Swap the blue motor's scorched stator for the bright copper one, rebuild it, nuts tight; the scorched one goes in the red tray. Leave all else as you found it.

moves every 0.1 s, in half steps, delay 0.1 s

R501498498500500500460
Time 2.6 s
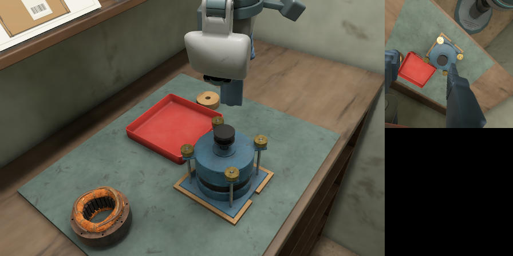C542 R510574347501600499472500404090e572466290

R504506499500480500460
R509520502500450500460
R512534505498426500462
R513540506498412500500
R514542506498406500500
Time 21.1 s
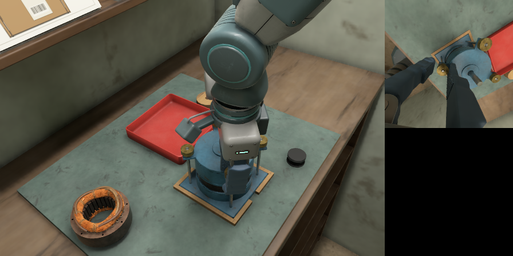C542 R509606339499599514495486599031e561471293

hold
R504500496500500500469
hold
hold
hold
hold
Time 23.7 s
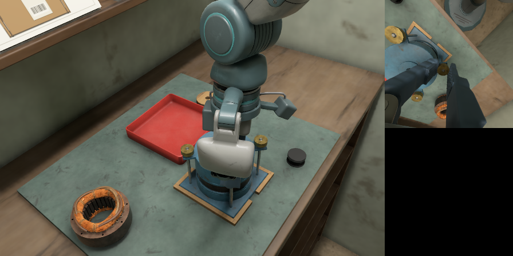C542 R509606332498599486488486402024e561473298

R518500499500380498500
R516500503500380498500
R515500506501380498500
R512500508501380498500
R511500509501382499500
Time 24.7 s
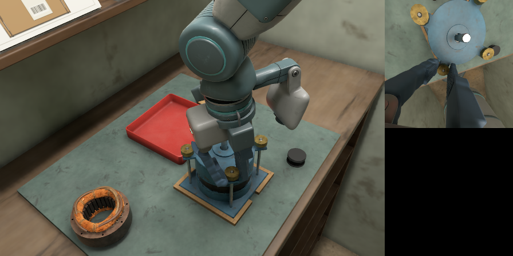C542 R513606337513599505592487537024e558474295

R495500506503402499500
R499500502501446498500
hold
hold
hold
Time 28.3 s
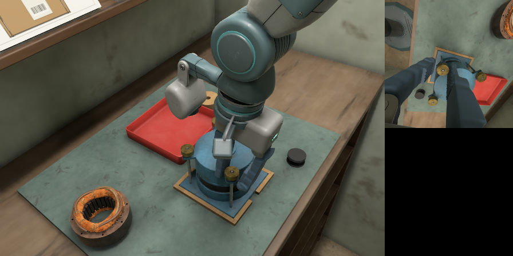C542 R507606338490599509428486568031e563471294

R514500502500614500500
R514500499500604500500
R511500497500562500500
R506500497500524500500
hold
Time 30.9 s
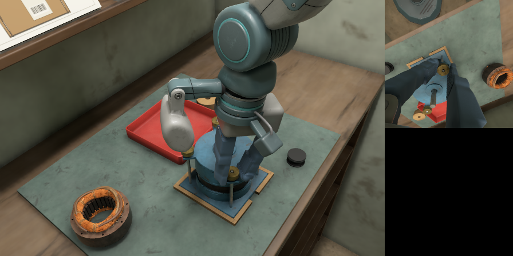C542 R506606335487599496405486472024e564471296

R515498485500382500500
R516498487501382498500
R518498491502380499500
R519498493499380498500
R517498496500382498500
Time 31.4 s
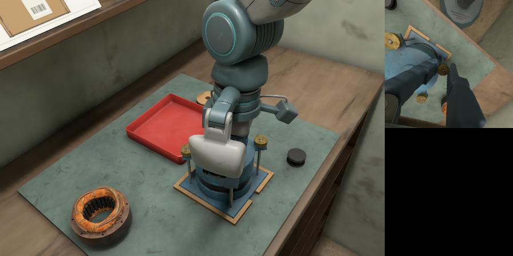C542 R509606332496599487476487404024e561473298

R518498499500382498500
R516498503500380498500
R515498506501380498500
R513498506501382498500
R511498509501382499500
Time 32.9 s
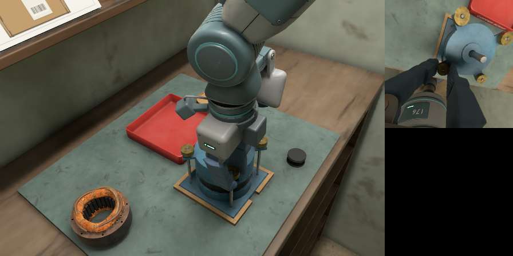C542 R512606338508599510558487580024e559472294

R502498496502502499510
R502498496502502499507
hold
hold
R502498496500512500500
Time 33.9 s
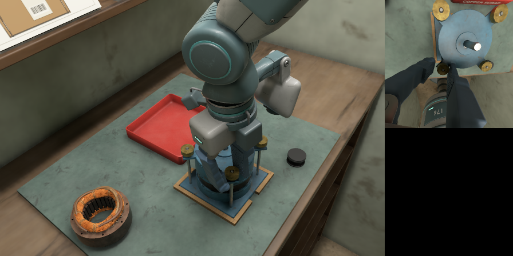C542 R513605337512599507586486548031e559473294

R503498482499618502500
R500498482500616500500
R496496484498616500500
R493498485498616501500
R490498487498616501500
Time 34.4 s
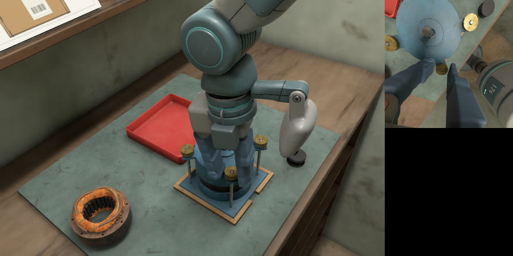C542 R513605333512599493586486451031e558474297

R488498489499616501500
R486498492500616500500
R486498496500616500500
R486496497500616502500
R488496502500616502500
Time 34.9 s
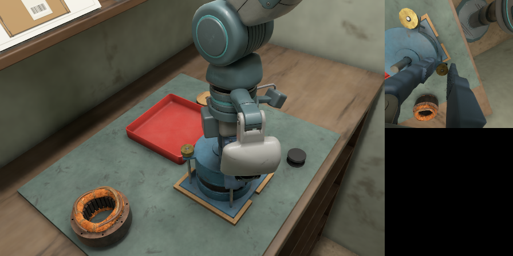C542 R510606332501599486502486401031e560474298

R489496504500616502500
R490498506498616501500
R491498508498616501500
R495498511500616500500
R497496512502616501500
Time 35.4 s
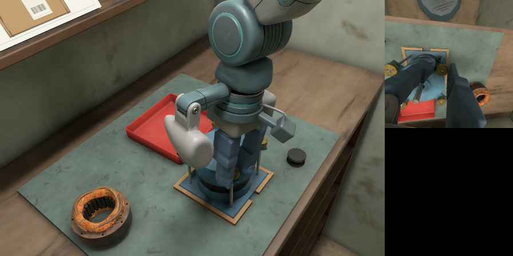C542 R507605333489599492417486447031e563472297

R500496513501616503500
R502496512500616502500
R505498512500614500500
R509498510500612500500
R511498508501612502500
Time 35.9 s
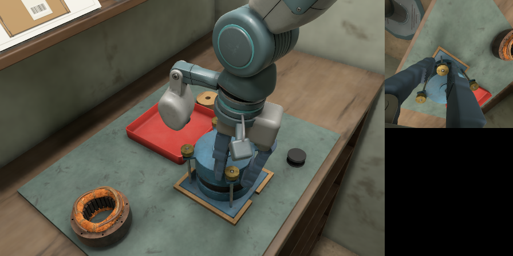C542 R506605337488599506411487543031e564471294

R512498506501612502500
R514498502500614500500
R516500500500606500500
R511500498500568500500
hold
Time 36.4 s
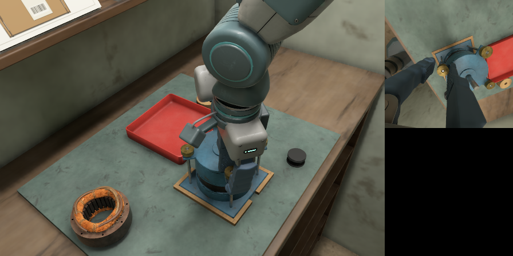C542 R509606339498599514485486598031e562471293

hold
R504498496500500500469
hold
hold
hold
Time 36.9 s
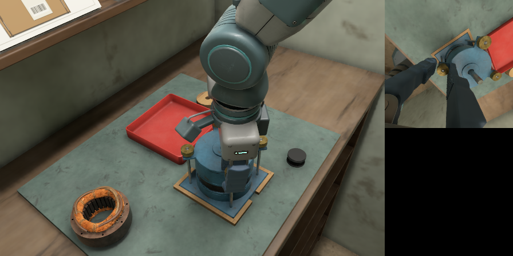C542 R510606339499599514497486599025e561471293

hold
R500498496500484500500
R498496494500462500500
R494496494500434500500
R491496491500408498500
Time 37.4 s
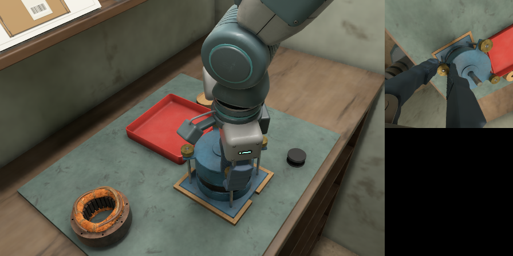C542 R509606339498599514485486598024e562471293

R491496489502394499500
R493496488502390501500
R494496485502390501500
R496496484501388501500
R498496482503386501500
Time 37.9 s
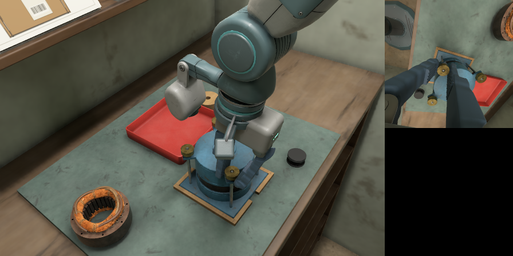C542 R507606337488599507415487551023e564470294

R502496482502384499500
R505496481500382500500
R509496482500382500500
R511498482500380500500
R514498485500380500500
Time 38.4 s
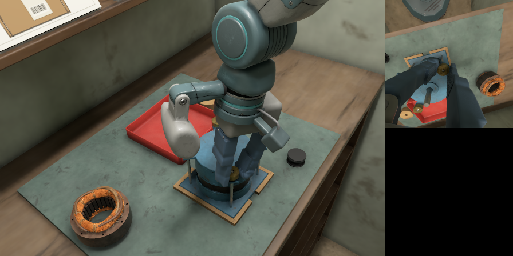C542 R507606334488599494412486455023e563471296

R516498487498380499500
R517498489499382498500
R519498493499382498500
R517498495500380500500
R518498499500380500500
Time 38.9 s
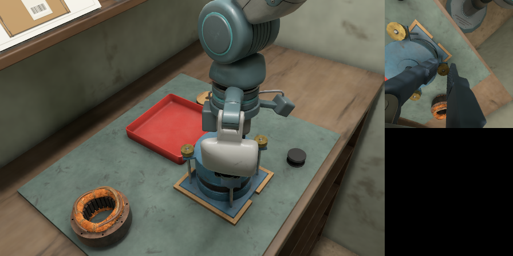C542 R509605332499599486494486401023e561473298

R518498501500380498500
R516498504501380498500
R513498506501380498500
R511498508501382499500
R508498509502382499500
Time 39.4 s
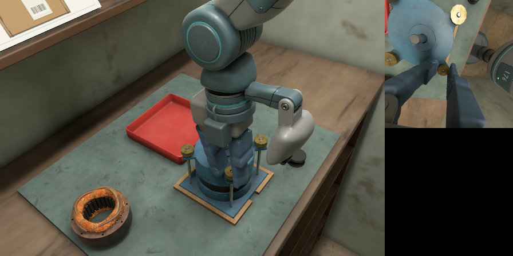C542 R512605334511599492582486445023e558474297

R506498510501380497500
R502498510500380498500
R500498510500380498500
R496496507500380498500
R495496506501394498500
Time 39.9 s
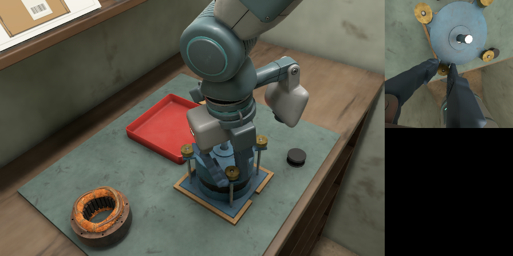C542 R513605337512599506590487543023e559473295

R497496500501436498500
R500496497501474499500
hold
hold
R502498496502500499510
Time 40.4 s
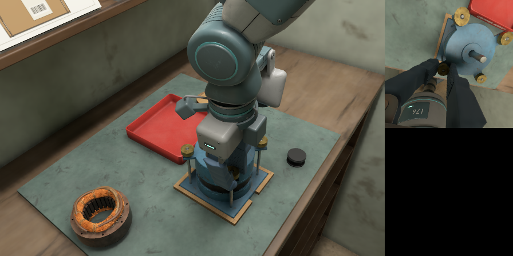C542 R512605338508599510558487580023e560472293

R502498496502500499508
hold
hold
hold
R504496495500522500500
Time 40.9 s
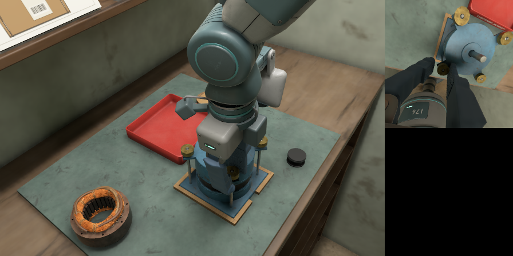C542 R512605338508599511558486580031e560472293

R508496494500554500500
R510496490500584500500
R510496487500604500500
R508496486500614500500
R505498485499616502500
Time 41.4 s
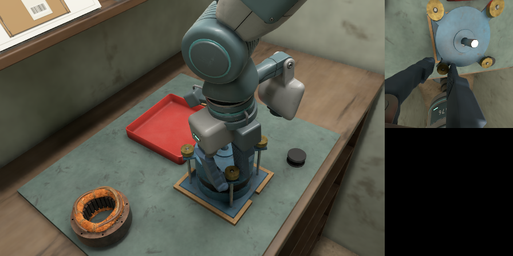C542 R513605337513599506590486541031e559473294

R500498482500616502500
R498498482500616500500
R495498483498616500500
R492498486498616501500
R490498490498618501500
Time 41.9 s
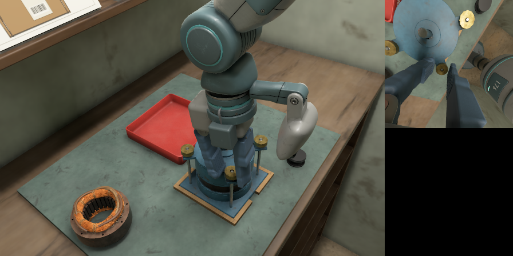C542 R513605333512599492582486444031e559474297

R488496492500616500500
R488496493500616500500
R487498495499616502500
R486498498500616502500
R486496503500616502500
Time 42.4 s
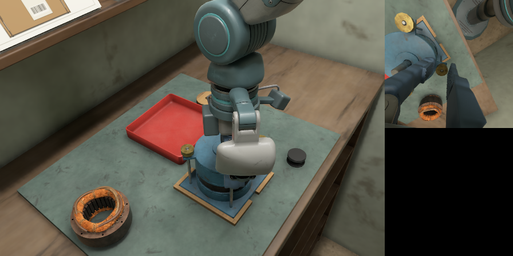C542 R510605331500599486494486401031e561473298

R487496506501616502500
R490498507498616501500
R492498509498616501500
R495498512500616500500
R498496512502616501500
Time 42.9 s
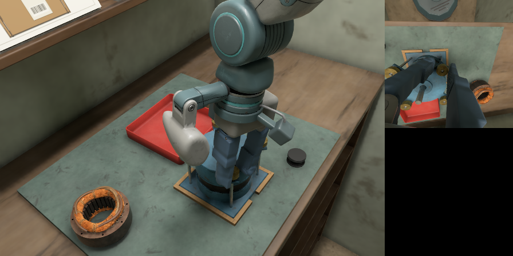C542 R507605333488599493412486454031e563472296

R501496513501616502500
R503496512500616502500
R508498511500614500500
R510498511500612500500
R512498509500612500500
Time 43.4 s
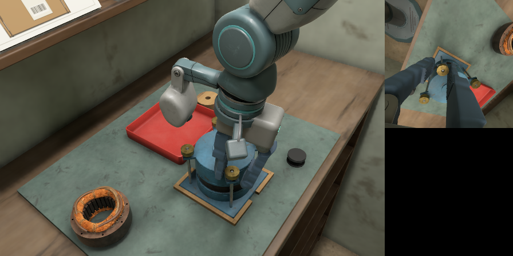C542 R507605337488599507414486550031e564470294

R514498504500612500500
R514500501500614500500
R514500498500592500500
R509500496500550500500
hold
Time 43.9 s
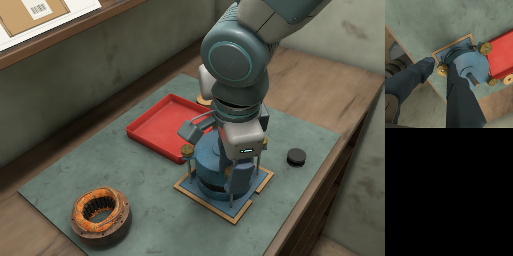C542 R509605339498599514490486599031e562471293

hold
hold
R502498494500500500469
hold
hold
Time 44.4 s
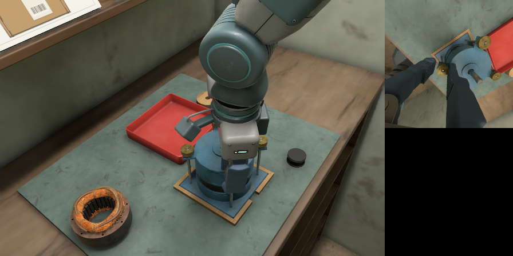C542 R510605339499599514497486599025e562471293

hold
R502498496500486500500
R498498494500464500500
R496498494500436500500
R493498491500410498500
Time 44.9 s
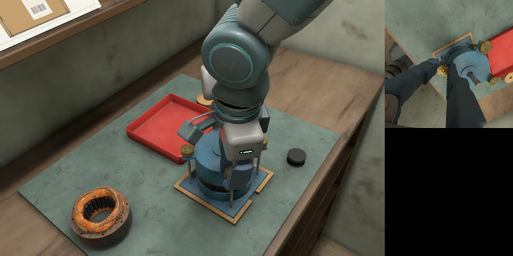C542 R509605339497599514481486597024e562471292

R493498488501392498500
R493498486501386498500
R496498485500386500500
R498498483500386500500
R501498483500384500500
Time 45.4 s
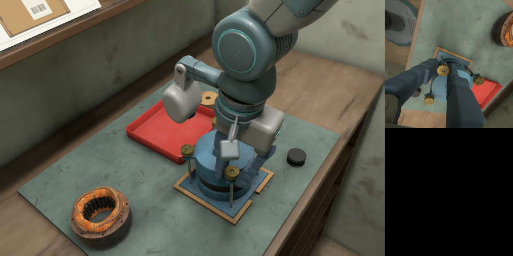C542 R507605337488599506411486543024e564470293

R502498482500382500500
R505498481500382500500
R509498482500380500500
R510498484500380500500
R514498485501380498500
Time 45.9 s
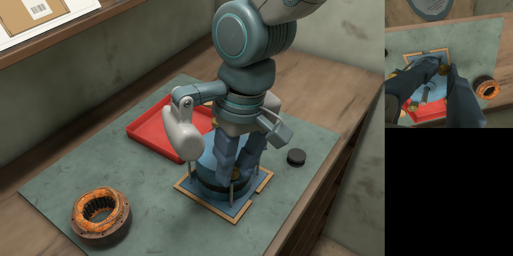C542 R507605334488599492417486446024e564471296

R516498487501380498500
R517498489500380500500
R517498493500380500500
R517498495499380498500
R518498497500380498500
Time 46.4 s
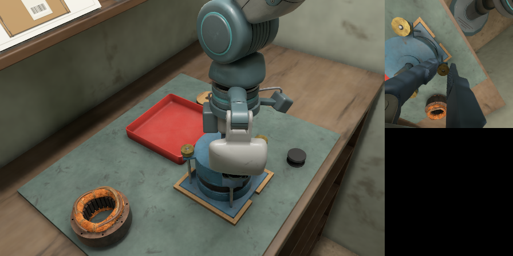C542 R510605332500599486504486401024e561473298

R516498500500380498500
R514498503500380500500
R513498506500380500500
R510498507501380499500
R507498507501380497500
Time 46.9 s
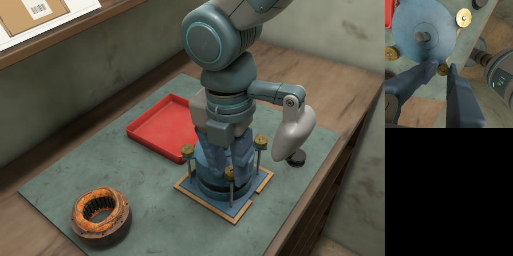C542 R513605334512599494588487454024e559474297

R506498508499380498500
R501498508500380498500
R500498508500380498500
R496494507500380498500
R496492505501394498500
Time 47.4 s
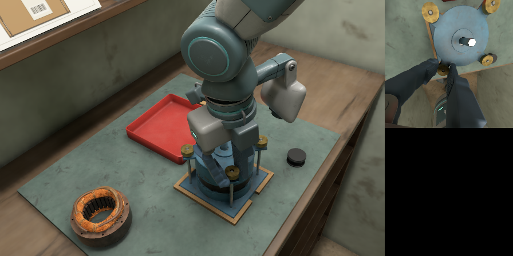C542 R513605337511599507584487552024e559473294

R497490500501436498500
R502490496501474499500
hold
hold
R504494495
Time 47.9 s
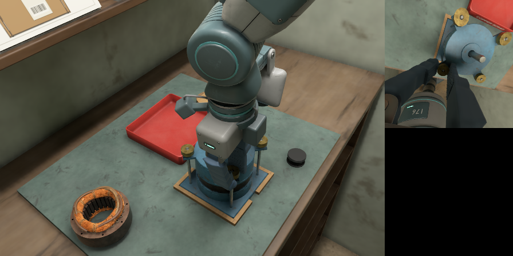C542 R512605338508599511558486580024e560472293

R504496495
R504498495
hold
hold
R504498495500500500510
R504498495500500500507
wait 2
R501498494500516500500
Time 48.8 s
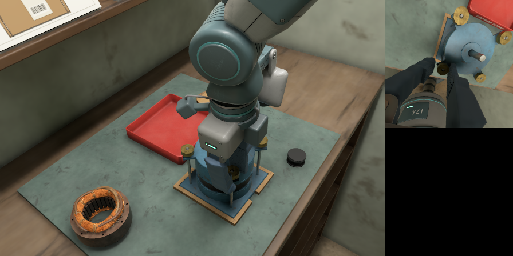C542 R512605338508599511558486580031e560472293

R505496494500546500500
R510496490499576498500
R510496487500598500500
R508498486500608500500
R506498483499610502500
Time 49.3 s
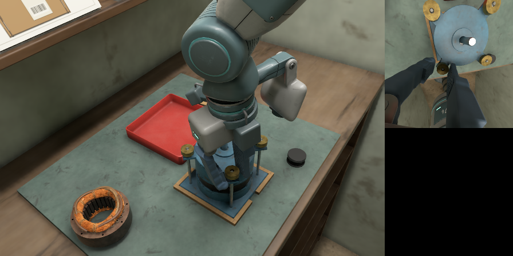C542 R514605337513599506592486536031e559473294

R502498484498610501500
R499498484498610500500
R496498484500610500500
R493498485500610500500
R492496486498612501500
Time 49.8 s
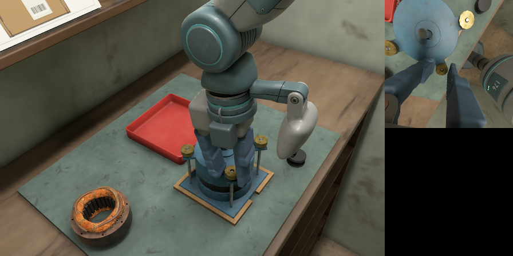C542 R513605333512599493582486445031e559474297

R490498488498612501500
R488498493500610500500
R488500496500610500500
R490500499499586502500
R496498498500546502500
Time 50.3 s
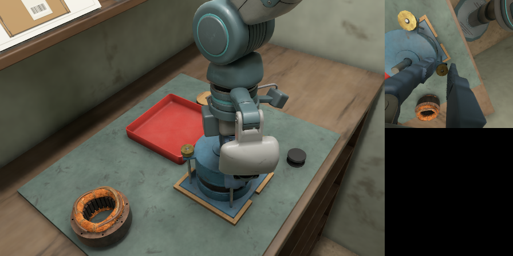C542 R510605332501599486500486401031e560474298

hold
hold
hold
R502498498500498500469
hold
R502498498500500500500
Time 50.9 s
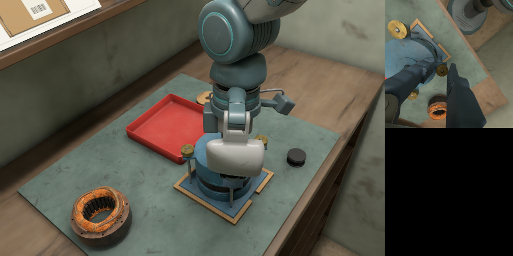C542 R510605332499599486490486402031e561473298

hold
hold
hold
R502496496500488500500
R506496497500466500500
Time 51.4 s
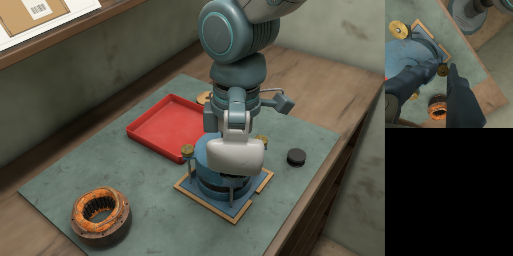C542 R510605332499599486489486402024e561473298

R508496497500436500500
R510496500500408500500
R512496501500392500500
R512496503500386500500
R511496506501384498500
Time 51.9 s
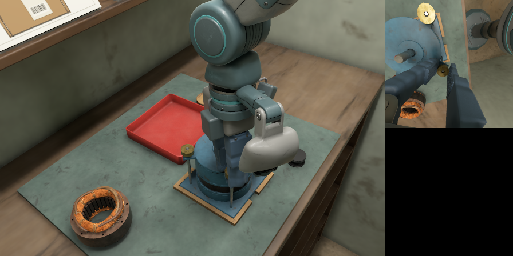C542 R512605332506599487547486413024e559474298

R508498506501384498500
R506498508502384499500
R504498507500386500500
R502498508500386500500
R501498508502384500500
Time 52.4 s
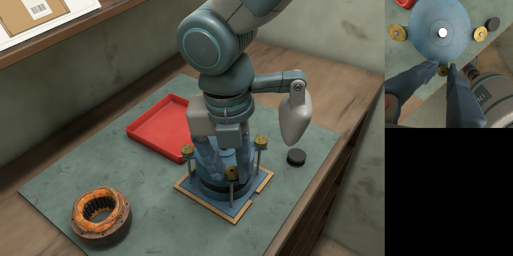C542 R513605335514599499599486493024e558474296

R497496508502384500500
R496492505502386501500
R496492502500410500500
R500494500500452500500
R502496496500484500500
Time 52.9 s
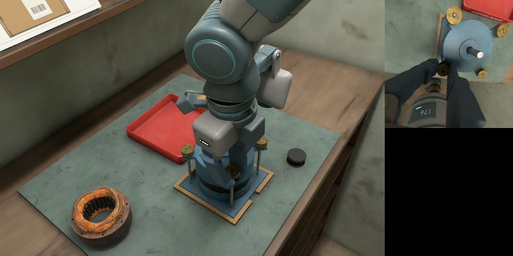C542 R512604338509599511563486576024e560472293

hold
hold
R508482501500506500500
R517466510500514500500
R541456535500534500500
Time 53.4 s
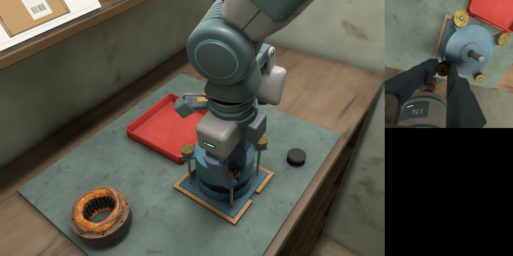C542 R512604338508599511559486580023e561471293

R564460562500556500500
R579468582499572499500
R587480589500580497500
R587500589501586498500
R584522584501588498500
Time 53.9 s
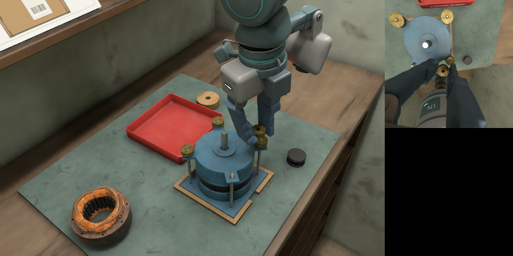C542 R527595354512599505589487543023e569470298

R573558572501588498500
R559588558502586498500
R547608547502584500500
R541608539502578500500
R534592531503564501500
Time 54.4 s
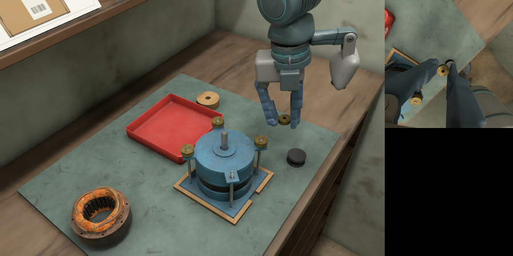C542 R543611372513599495594486469023e570480318

R526570521503548501500
R514548510503528501500
R507534502
R502518499
hold
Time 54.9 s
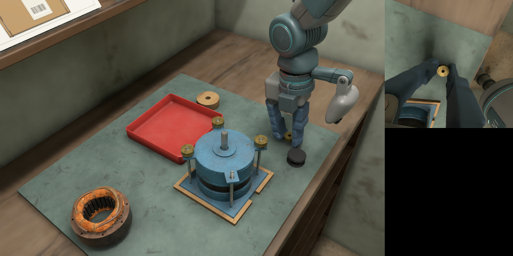C542 R549629377511599491577486437023e569491330

R500500497500500500500
hold
hold
R500500497500500500510
R500500497500500500507
hold
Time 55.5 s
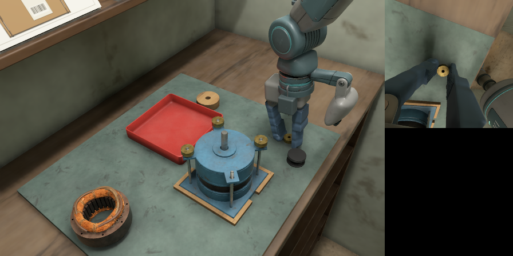C542 R549630377511599491577486437023e569491330

hold
hold
hold
hold
hold
R501482494
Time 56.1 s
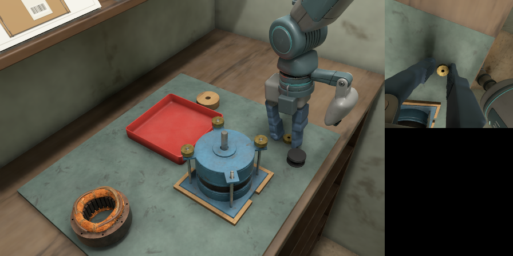C542 R549630377510599491576486437030e569491330

R499462493500510500500
R481442490500540500500
R463434488500574500500
R447432486500594500500
R445432488499598502500
